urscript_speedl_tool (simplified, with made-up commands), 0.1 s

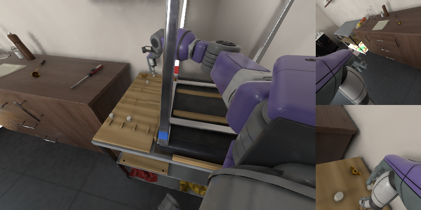R -40 333 651, 2 100 -5, -37 6 93, 18, tips 15 23 125, 16 70 126, 6 43 74, -10 40 66. L -498 -55 -195, 0 100 0, 77 0 -64, 96, tips 15 12 123, 21 -106 124, 4 -106 125, -13 -107 122. Base. Head -50 45. Camera 411, 0 71 71, 100 0 0

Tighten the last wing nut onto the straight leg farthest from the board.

right: speedl(in_tool([0.085, 0.141, 0.053, -0.13, -0.04, 0.24]), a=5)
right: rq_move(206)
right: set_thumb([0.000, 0.000, 0.000])
right: set_index([0.000, 0.000, 0.000])
right: set_middle([0.000, 0.000, 0.000])
right: set_ring([0.000, 0.000, 0.000])
left: speedl(in_tool([0.000, 0.000, 0.000, 0.00, 0.00, 0.00]), a=5)
left: rq_move(0)
left: set_thumb([0.000, 0.000, 0.000])
left: set_index([0.000, 0.000, 0.000])
left: set_middle([0.000, 0.000, 0.000])
left: set_ring([0.000, 0.000, 0.000])
set_base([0.000, 0.000, 0.00])
set_head([0.00, 0.00])
